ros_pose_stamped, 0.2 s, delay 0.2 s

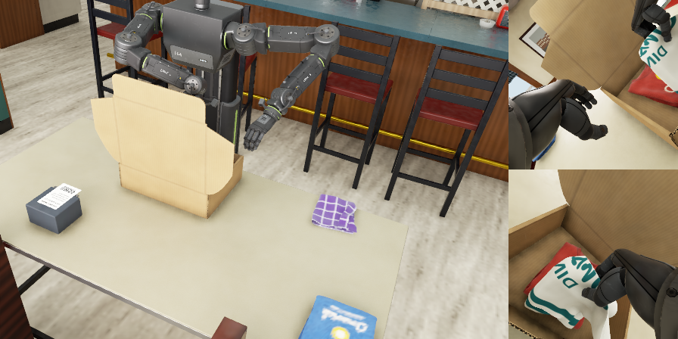R 433 179 166, -20 -1 -98, 98 2 -20, 1, tips 13 23 104, 17 37 104, 5 36 104, -10 38 102, -23 40 92. L 391 405 202, 25 -7 -97, -93 25 -26, 40, tips 13 -13 104, 17 -66 106, 4 -66 105, -11 -66 102, -23 -68 92. Base. Camera 1626 882 1031, -77 -28 -58, -41 91 9
right_pose: {position: {x: 0.4331, y: 0.1789, z: 0.1663}, orientation: {x: -0.695, y: -0.712, z: 0.073, w: 0.069}}
right_gripper: {position: 0.0007}
right_thumb: {thumb_x: 0.0129, thumb_y: 0.0231, thumb_z: 0.1036}
right_index: {index_x: 0.0172, index_y: 0.0368, index_z: 0.1036}
right_middle: {middle_x: 0.0047, middle_y: 0.0360, middle_z: 0.1043}
right_ring: {ring_x: -0.0102, ring_y: 0.0384, ring_z: 0.1021}
right_little: {little_x: -0.0233, little_y: 0.0401, little_z: 0.0920}
left_pose: {position: {x: 0.3914, y: 0.4051, z: 0.2021}, orientation: {x: -0.602, y: 0.787, z: -0.103, w: 0.080}}
left_gripper: {position: 0.0403}
left_thumb: {thumb_x: 0.0129, thumb_y: -0.0129, thumb_z: 0.1042}
left_index: {index_x: 0.0175, index_y: -0.0660, index_z: 0.1055}
left_middle: {middle_x: 0.0035, middle_y: -0.0655, middle_z: 0.1052}
left_ring: {ring_x: -0.0106, ring_y: -0.0660, ring_z: 0.1023}
left_little: {little_x: -0.0229, little_y: -0.0677, little_z: 0.0917}
base: {forward: 0.0000, left: 0.0000, turn_left: 0.000}

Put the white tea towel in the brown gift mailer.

right_pose: {position: {x: 0.4565, y: 0.1784, z: 0.1482}, orientation: {x: -0.696, y: -0.709, z: 0.081, w: 0.076}}
right_gripper: {position: 0.0000}
right_thumb: {thumb_x: 0.0158, thumb_y: 0.0470, thumb_z: 0.0946}
right_index: {index_x: 0.0154, index_y: 0.0252, index_z: 0.0969}
right_middle: {middle_x: 0.0039, middle_y: 0.0303, middle_z: 0.1013}
right_ring: {ring_x: -0.0101, ring_y: 0.0390, ring_z: 0.1020}
right_little: {little_x: -0.0231, little_y: 0.0409, little_z: 0.0920}
left_pose: {position: {x: 0.3913, y: 0.4052, z: 0.2018}, orientation: {x: -0.602, y: 0.787, z: -0.103, w: 0.080}}
left_gripper: {position: 0.0404}
left_thumb: {thumb_x: 0.0128, thumb_y: -0.0132, thumb_z: 0.1042}
left_middle: {middle_x: 0.0031, middle_y: -0.0656, middle_z: 0.1046}
left_ring: {ring_x: -0.0106, ring_y: -0.0660, ring_z: 0.1022}
left_little: {little_x: -0.0231, little_y: -0.0680, little_z: 0.0918}
